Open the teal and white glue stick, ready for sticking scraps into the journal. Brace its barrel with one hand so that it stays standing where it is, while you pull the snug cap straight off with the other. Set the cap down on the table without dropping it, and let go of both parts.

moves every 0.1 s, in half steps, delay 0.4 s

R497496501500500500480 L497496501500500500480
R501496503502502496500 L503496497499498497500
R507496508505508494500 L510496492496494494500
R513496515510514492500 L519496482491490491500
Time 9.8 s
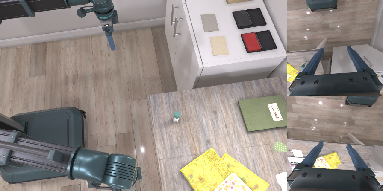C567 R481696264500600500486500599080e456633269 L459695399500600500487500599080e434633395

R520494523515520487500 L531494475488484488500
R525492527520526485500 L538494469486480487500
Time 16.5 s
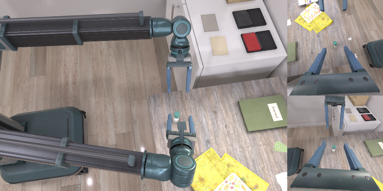C567 R523700316508562578599500490060e492661271 L524711346500579439400500500060e498661383

R497544501e502542501 L497546501e503542499
R497544501e500542500 L497544501e503542499
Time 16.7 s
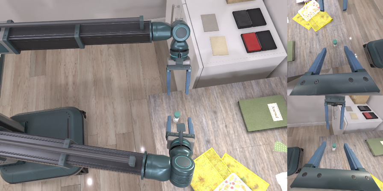C567 R523705317508562578599500490060e492666271 L524716346500579439400500500060e498666383

R498544499e502542501 L497546501e503542499
R498546499e502542501 L499546502e503542499
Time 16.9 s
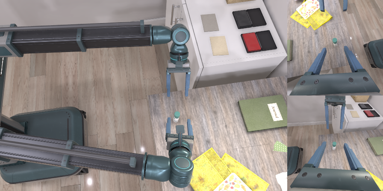C567 R523710317508562578599500490060e492671271 L524721346500579439400500500060e499671383

R497544501e502542501 L500546500e503542497
R497542501e502542501 L498544499e503542499
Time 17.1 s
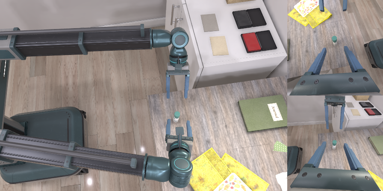C567 R523715317508562578599500490060e492676271 L524726346500579439400500500060e498676383

R497544501e502542501 L498546499e501542498
R498544499e502542501 L497546501e503542499
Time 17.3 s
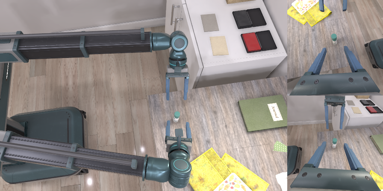C567 R523720317508562578599500490060e492681271 L524731346500579439400500500060e498681383

R500544500e502542501 L499544502e502542501
R500538500e503542499 L499538502e503542503
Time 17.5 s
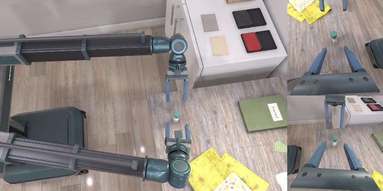C567 R523725317508562578599500490060e492686271 L524736346500579439400500500060e499686383

R497530501e502540496 L497530501e502540505
R497520501e501528498 L497520501e501528503
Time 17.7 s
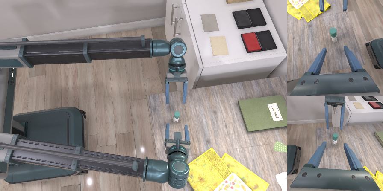C567 R523730317508561579599500490060e492691271 L524741346500579438400500500060e498691383

R497508501e502514501 L497510501e502514501
hold
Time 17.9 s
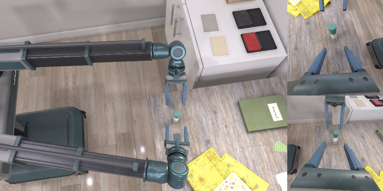C567 R523735316508561579599500490060e492696271 L524746346500579438400500500060e498696383

hold
L500494500
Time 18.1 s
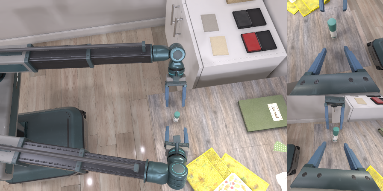C567 R523739317508560579599500490060e492701270 L524750346500578437400500500060e498701384

R500492500 L500490500
R500482500e502486501 L498480499e502486501
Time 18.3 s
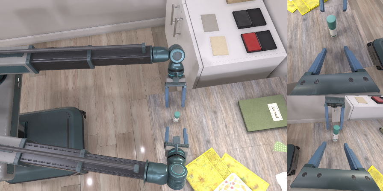C567 R523741317508560580599500490060e492702270 L524752346500578437400500500060e498702384

R497472501e502476501 L497472501e502476501
R497474501e500480500 L497476501e502480501
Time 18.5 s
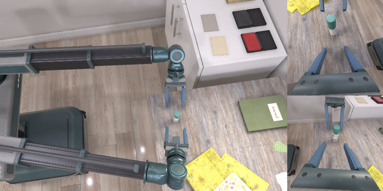C567 R523740317508560580599500490060e492702270 L524752346500578437400500500060e498702384

hold
hold
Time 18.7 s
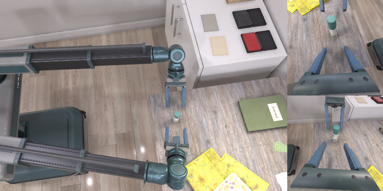C567 R523740316508560580599500490060e492702270 L524751346500578437400500500060e499702384

L500496500
hold
